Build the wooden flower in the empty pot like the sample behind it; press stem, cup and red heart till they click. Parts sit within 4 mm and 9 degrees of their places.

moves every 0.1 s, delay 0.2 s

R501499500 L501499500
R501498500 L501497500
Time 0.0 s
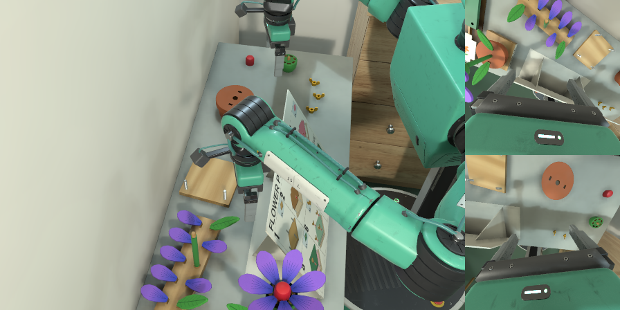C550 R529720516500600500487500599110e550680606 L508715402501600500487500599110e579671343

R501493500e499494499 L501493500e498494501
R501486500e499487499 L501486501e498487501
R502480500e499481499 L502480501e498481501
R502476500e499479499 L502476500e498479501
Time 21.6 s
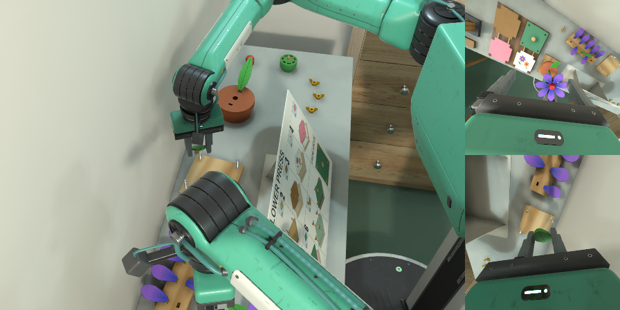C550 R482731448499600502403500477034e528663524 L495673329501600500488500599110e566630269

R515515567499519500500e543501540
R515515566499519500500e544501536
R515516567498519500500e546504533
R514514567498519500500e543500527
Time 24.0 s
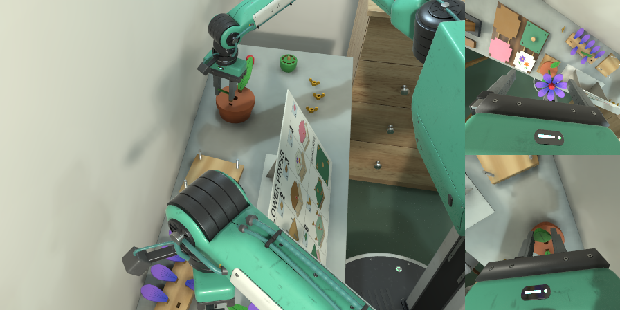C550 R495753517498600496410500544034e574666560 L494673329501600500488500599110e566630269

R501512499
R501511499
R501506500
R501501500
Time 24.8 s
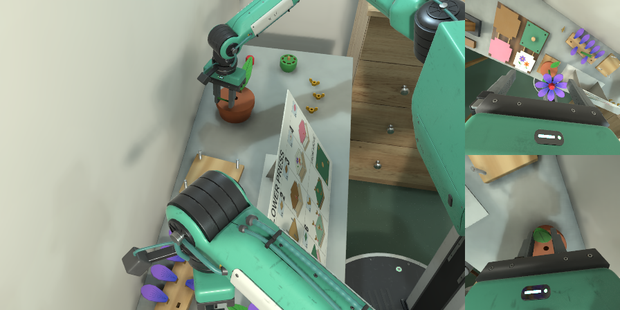C550 R495761517498600497410500544034e572668559 L495673329501600500488500599110e566630269

hold
R501499499500500500518
hold
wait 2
R501493499
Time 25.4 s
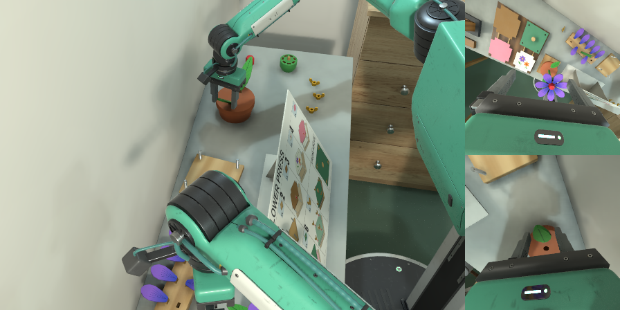C550 R495761517498600497410500544052e572668559 L494673329501600500488500599110e566630269

R501484500
R500475495500499500500
R497470487501498500500
R493470472501496500500e485496494
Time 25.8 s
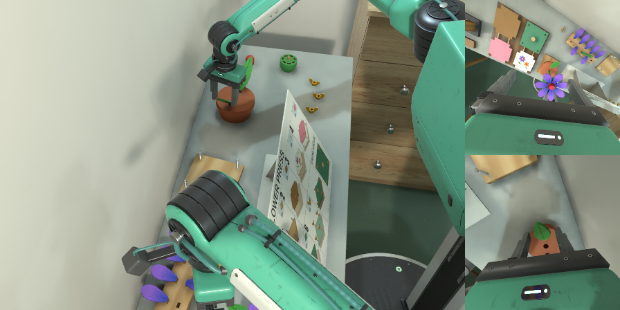C550 R495757517498600497410500544052e573667560 L494673329501600500488500599110e566630269

R488472455500494500500e471496487
R486476442500492500496
R486480436501492500500
R488484434501492500494
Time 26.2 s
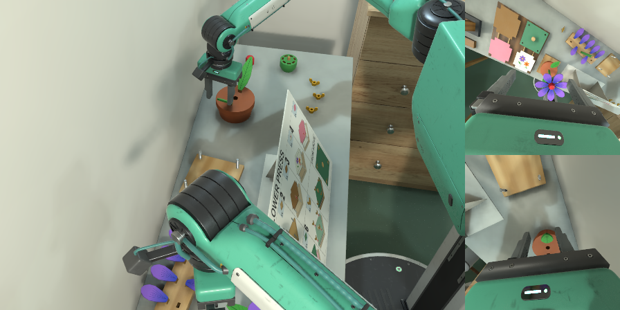C550 R491746503498600497408499538052e568665558 L495673329501600500488500599110e566630269

R490486433500491500500e454501468
R492489432500491500500e454500464
R493490432500492500500e454500459
R495492432500492500497
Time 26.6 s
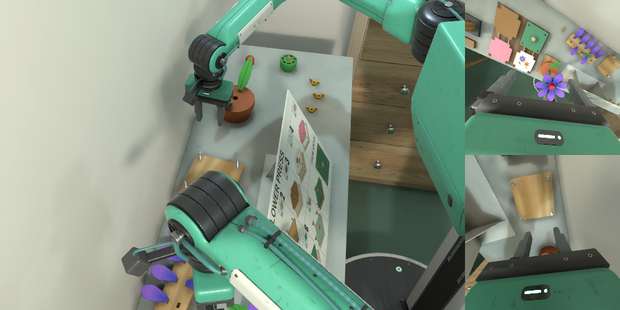C550 R486739476499600498404499526046e550666547 L494673329501600500488500599110e566630269

R496493432500492500500
R497494432501493500500
R498494432501494500500e463501446
R498494432500494500497e467499445
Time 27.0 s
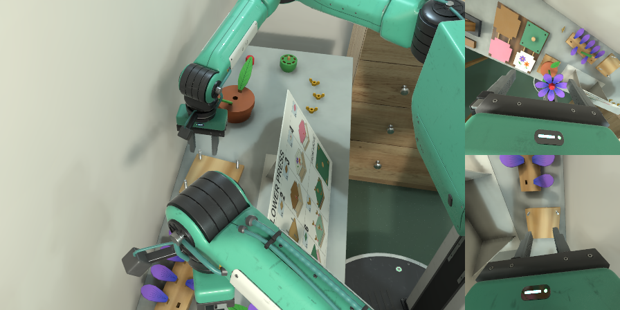C550 R483737447499600499401500515043e533666530 L494673329501600500488500599110e566630269

R498493432500494500500
R497493433500494500500
R497495434500495500500
R497498442500497501500
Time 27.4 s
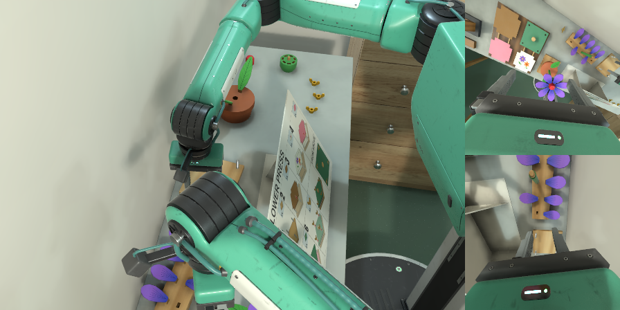C550 R482735422500600500400500508040e519666508 L494673328501600500488500599110e566630269

R498502455500498501500
R499505472
R499506487500499500500
R500505497
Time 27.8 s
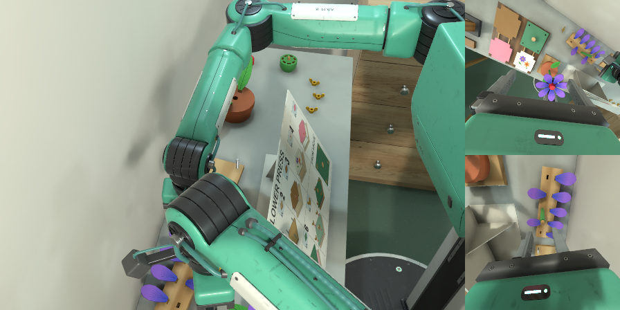C550 R481735396500600501400500502040e512667485 L494673328501600500488500599110e566630269

hold
R501500501
hold
hold
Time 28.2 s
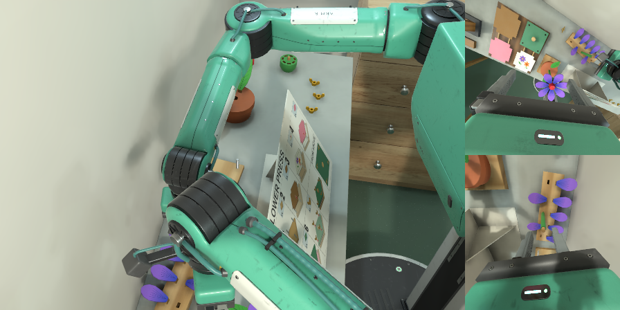C550 R481736394500600501400500501040e511669481 L495673328501600500488500599110e566630269

hold
hold
R501499503
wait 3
R501508502
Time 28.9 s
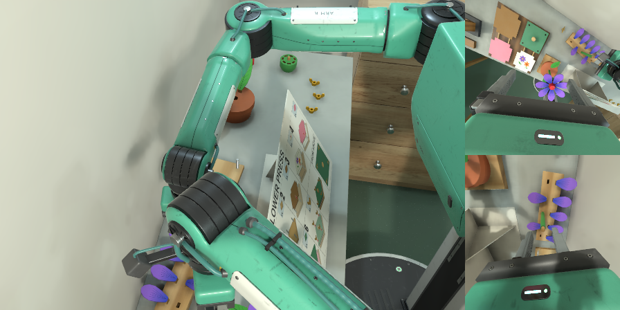C550 R480736394500600501400500501040e512669482 L495673328501600500488500599110e566630269

R500518502
R500528502499500500500
R500534501
R501538501
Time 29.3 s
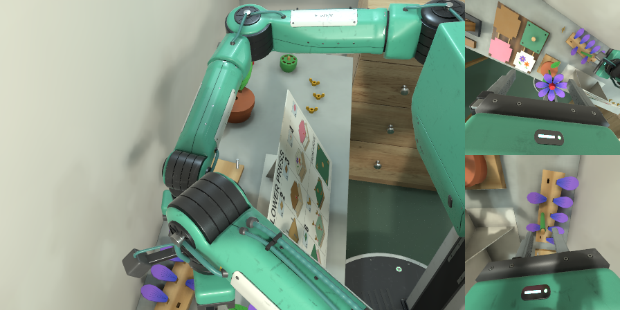C550 R480741394500600500400500501040e512671482 L495673328501600500488500599110e566630269

R501537501e502517493
R501530501500500501500
R501521501
R501513501
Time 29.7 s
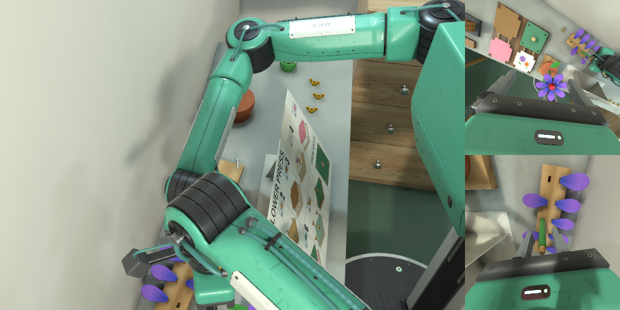C550 R480757395500600500400500501040e513678480 L494673328501600500488500599110e566630269

R501507501
hold
R501500501
R501500501500500500460
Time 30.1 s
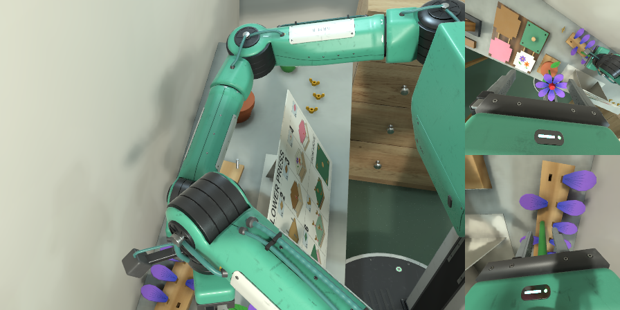C550 R480762394500600500400500501040e513681479 L495673328501600500488500599110e566630269

hold
hold
hold
hold
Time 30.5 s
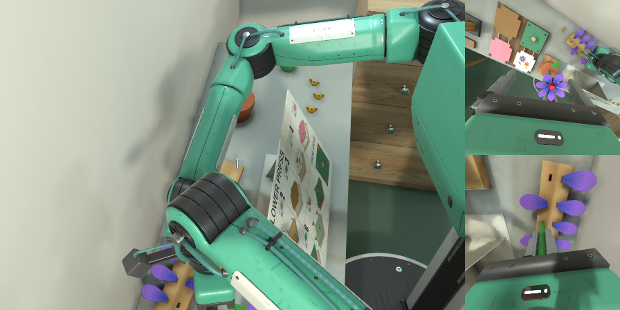C550 R480762394500600500400500501013e513682479 L495673328501600500488500599110e566630269

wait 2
R501488501
R501477502
R502469506
R504470514
R509473532
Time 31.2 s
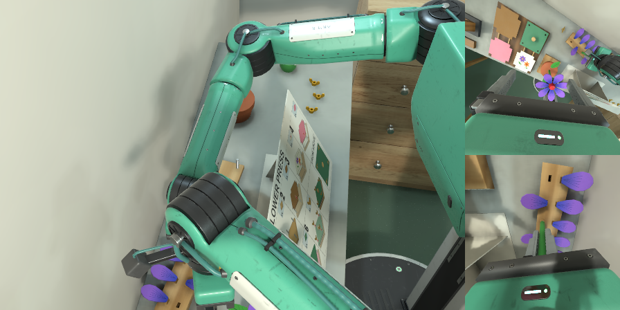C550 R480758395500600500400500501013e513679480 L494673328501600500488500599110e566630269

R513476551
R517479564
R519480569
R520483570e527486563
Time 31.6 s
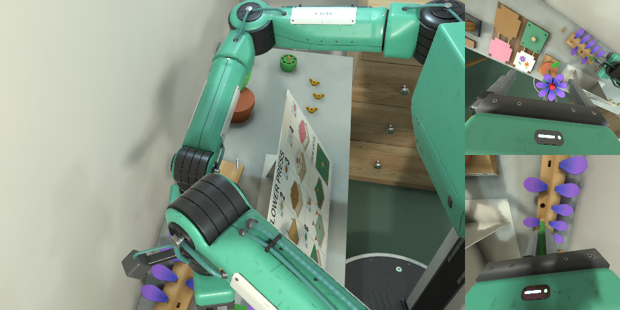C550 R482748403499600500400499501013e515673494 L495673328501600500488500599110e566630269

R521484569e532486561
R522484568e537487559
R523484569
R522485570
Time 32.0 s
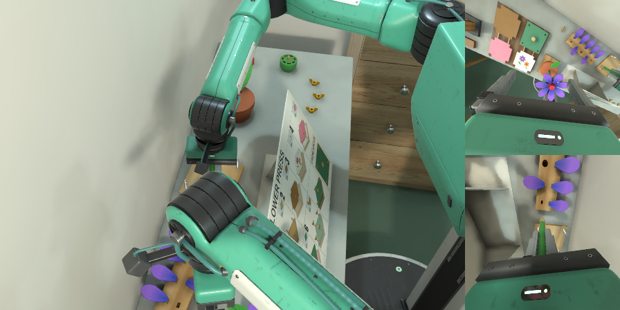C550 R491740435499600499400499501013e526667521 L495673329501600500488500599110e566630269

R522486570
R520488570
R518489570e556491540
R515492571
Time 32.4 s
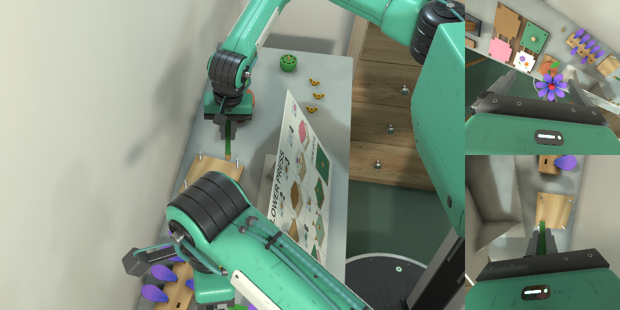C550 R499734464499600500400499501013e546664544 L495673329501600500488500599110e566630269

R512496571
R507501572
R502506572
R497513570
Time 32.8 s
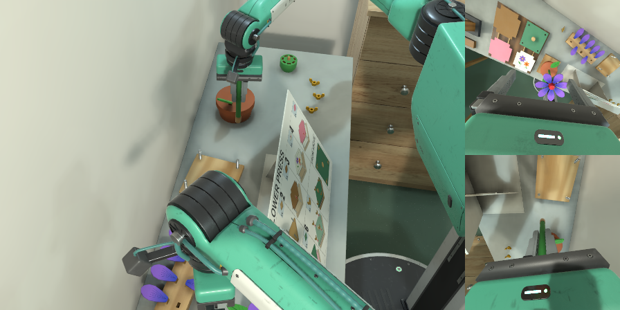C550 R505730489499600500400499501013e571661559 L495673329501600500488500599110e566630269

R494519565
R494525549
R495527532
R497521515
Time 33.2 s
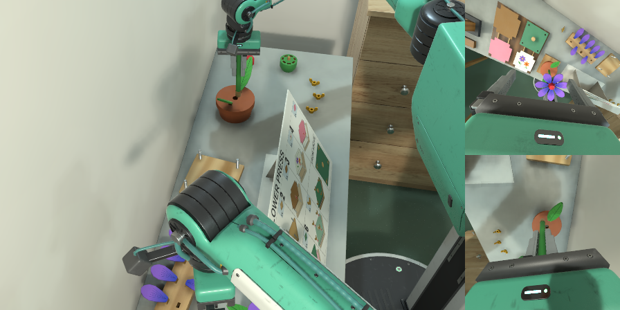C550 R504736523500600500400500501013e587662564 L495673329501600500488500599110e566630269

R499513504
R501506499500500500500
hold
hold
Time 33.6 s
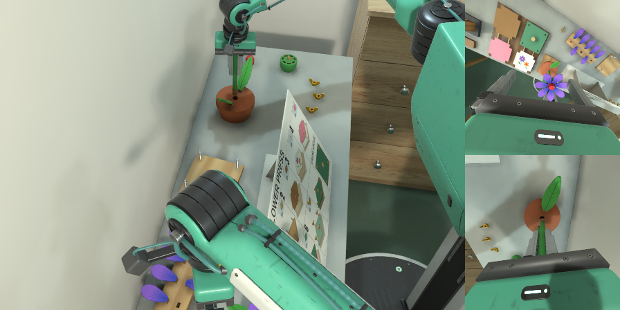C550 R503745532499600500400499501013e587663564 L494673329501600500488500599110e566630269

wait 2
R501498498
R501498497
R501498496
hold
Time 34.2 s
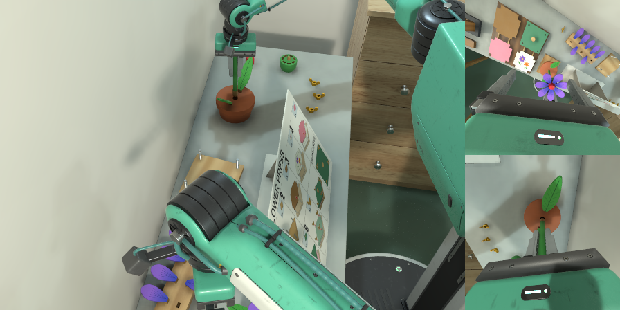C550 R503746531500600500400500501013e586663564 L494673329501600500488500599110e566630269

R501498499
hold
hold
R501502500
R501506502
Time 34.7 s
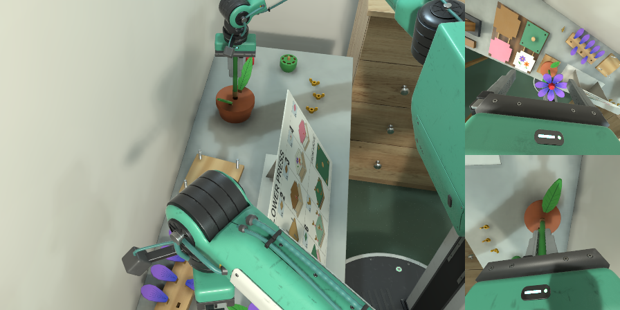C550 R503745531500600500400500501013e586663564 L494673329501600500488500599110e566630269

R501510502501500500500
R501512501
R502509500
hold
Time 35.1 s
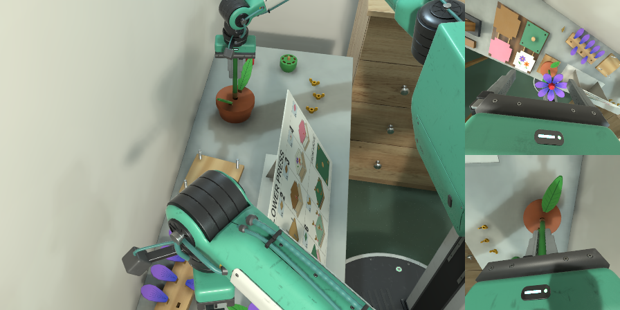C550 R503748531500600500400500501013e586663564 L494673329501600500488500599110e566630269

hold
hold
hold
hold
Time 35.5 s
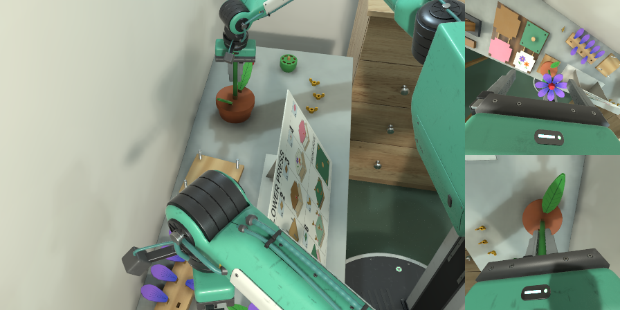C550 R503751532500600500400500501013e585664564 L494673329501600500488500599110e566630269

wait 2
R501503500
R501508500
R501512500
R501512500e491500498
R501514501e492499498
